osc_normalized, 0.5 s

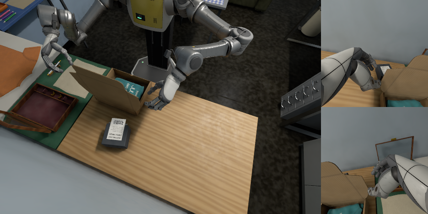R 697 -194 250, 25 68 -69, 94 -35 0, 41, tips 14 22 134, 25 79 136, 7 80 135, -11 80 131. L 719 254 248, 20 -69 -69, -96 -27 0, 40, tips 14 -23 134, 25 -79 135, 7 -79 135, -11 -80 132. Base. Camera 996 400 812, -40 -13 -90, -34 94 1

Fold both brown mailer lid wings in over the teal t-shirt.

[0.111, 0.043, -0.012, 0.059, -0.026, 0.015, 0.35, 0.003, 0.045, -0.006, -0.003, -0.033, -0.006, 0.000, -0.018, -0.004, 0.000, -0.012, 0.000, 0.087, -0.040, -0.014, -0.060, -0.014, -0.027, 0.35, 0.003, -0.041, -0.003, 0.000, 0.015, 0.000, 0.000, 0.012, 0.000, 0.000, 0.016, 0.000, 0.000, 0.000, 0.000]
